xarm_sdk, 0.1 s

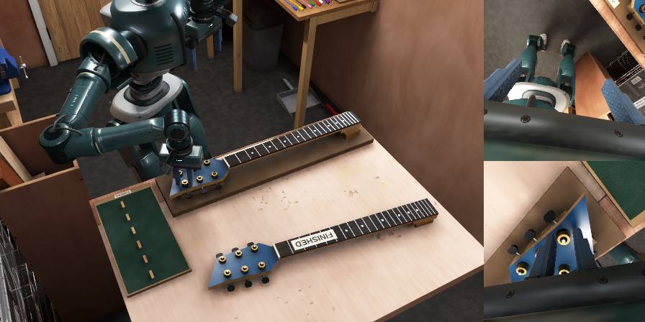R 406 -333 1035, 0 0 -100, -88 -47 0, 24. L 284 -52 1245, 0 0 -100, 0 -100 0, 110. Base. Camera 1033 -986 2036, -38 58 -72, 83 56 0
right.set_servo_cartesian([406.0, -333.0, 1034.8, -180.0, 0.0, -61.9])
right.set_gripper_position(185)
left.set_servo_cartesian([284.2, -51.7, 1245.2, 179.9, 0.0, 0.1])
left.set_gripper_position(850)
base.move(0.0, 0.0, 0.0)

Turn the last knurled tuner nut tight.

right.set_servo_cartesian([406.2, -333.2, 1034.2, -180.0, 0.0, -31.0])
left.set_servo_cartesian([284.3, -51.7, 1244.6, 180.0, 0.0, 0.1])
base.move(0.2, 0.1, 0.0)
